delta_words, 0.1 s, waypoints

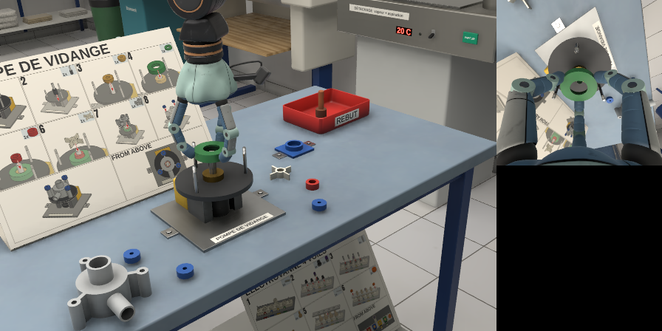R -81 388 861, 0 100 0, -37 0 -93, 51, tips 0 -33 146, 29 17 146, -29 17 146. Base. Camera 514, -2 44 90, 100 5 0

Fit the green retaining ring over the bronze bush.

R right 1 down 8 near 1 tipaway 0 close 14t500507498i489494497m511494496 B499500500
